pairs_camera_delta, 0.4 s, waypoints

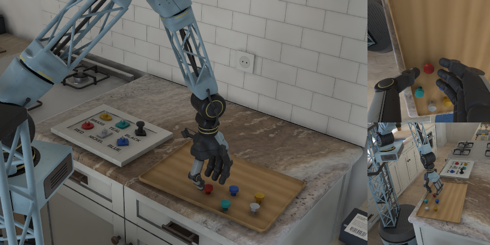R 77 180 1657, 2 86 52, 68 -39 62, 42, tips 0 -34 175, 30 33 178, 0 32 178, -30 31 178. Camera 1913, 2 -88 -47

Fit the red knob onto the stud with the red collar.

position x=+0 y=+20 z=+11 rotation rx=+0.0 ry=+0.2 rz=+0.1 grip=-11 thumb thumb_x=+0 thumb_y=+2 thumb_z=+1 index index_x=+0 index_y=-1 index_z=+1 middle middle_x=+0 middle_y=-2 middle_z=+1 ring ring_x=+0 ring_y=-2 ring_z=+1
